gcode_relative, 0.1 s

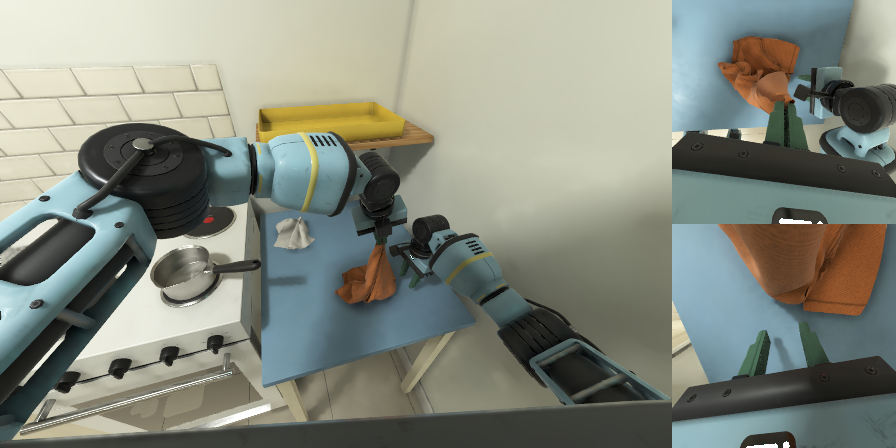R 529 -258 847, -4 10 -99, 94 35 -1, 39. L 502 -138 1057, 22 -23 -95, 8 -96 25, 3. Base. Head -3 40. Camera 100 -4 1449, 76 -4 -64, -5 -100 0

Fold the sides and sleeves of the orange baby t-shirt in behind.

T2 G91 G1 X4.0 Y3.2 Z-7.8 A0.5 B-0.7 C-1.9 S0.0
